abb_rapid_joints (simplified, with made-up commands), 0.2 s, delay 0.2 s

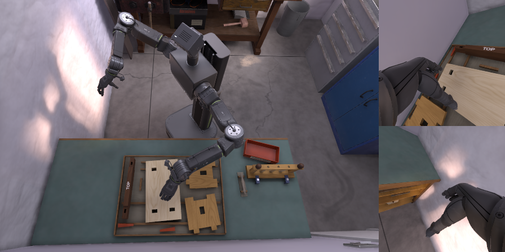R joints 126 47 -115 113 -101 67 -112, 533 -169 250, 0 0 -100, 100 0 0, 81, tips 13 -10 103, 18 89 104, 3 90 105, -11 90 102, -24 88 86. L joints -19 109 15 90 94 -53 40, 522 506 216, 1 -16 -99, -89 -45 6, 81, tips 13 8 104, 18 -86 105, 3 -87 105, -10 -88 102, -24 -86 87. Torso joints 641. Base. Camera 551 677 1306, -26 -34 -90, -84 53 5
T_ROB_R: MoveAbsJ [126.2,47.2,-114.5,112.7,-100.9,67.2,-112.2], v10, fine, tool0;
T_ROB_R: g_MoveTo 80.6;
T_ROB_R: Set_thumb [12.5,-10.3,103.3];
T_ROB_R: Set_index [17.8,89.0,104.3];
T_ROB_R: Set_middle [3.3,89.6,105.3];
T_ROB_R: Set_ring [-10.6,89.9,102.2];
T_ROB_R: Set_little [-23.7,87.8,85.8];
T_ROB_L: MoveAbsJ [-19.5,108.9,15.2,90.1,93.9,-52.7,39.8], v10, fine, tool0;
T_ROB_L: g_MoveTo 80.6;
T_ROB_L: Set_thumb [12.6,8.1,104.0];
T_ROB_L: Set_index [17.7,-85.9,105.3];
T_ROB_L: Set_middle [3.4,-87.3,105.5];
T_ROB_L: Set_ring [-10.5,-87.7,102.2];
T_ROB_L: Set_little [-23.7,-85.8,86.8];
Set_torso [641.1];
Set_base [0.0,0.0,0.0];

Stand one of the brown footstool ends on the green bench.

T_ROB_R: MoveAbsJ [126.2,47.1,-114.6,112.6,-100.9,67.2,-112.2], v10, fine, tool0;
T_ROB_L: MoveAbsJ [3.7,85.0,11.4,89.2,72.3,-64.0,31.6], v500, fine, tool0;
T_ROB_L: Set_thumb [12.6,8.2,104.3];
T_ROB_L: Set_index [17.7,-86.7,105.4];
T_ROB_L: Set_middle [3.4,-87.9,105.2];
T_ROB_L: Set_ring [-10.6,-87.1,102.1];
